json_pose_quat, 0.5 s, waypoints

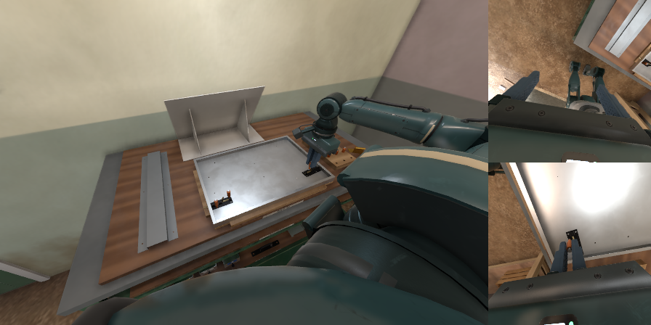R 281 -515 92, -1 0 -100, 97 -26 0, 10. L 333 249 372, 0 0 -100, 0 -100 0, 110. Base. Head -39 42. Camera 94 -53 484, 58 -47 -67, -63 -78 0
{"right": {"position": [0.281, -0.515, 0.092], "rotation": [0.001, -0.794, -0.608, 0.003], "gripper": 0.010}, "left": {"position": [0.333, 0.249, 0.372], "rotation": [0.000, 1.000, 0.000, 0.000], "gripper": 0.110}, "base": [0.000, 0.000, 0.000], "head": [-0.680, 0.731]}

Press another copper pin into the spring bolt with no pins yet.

{"right": {"position": [0.282, -0.514, 0.075], "rotation": [0.001, -0.794, -0.608, 0.002], "gripper": 0.000}, "head": [-0.678, 0.729]}
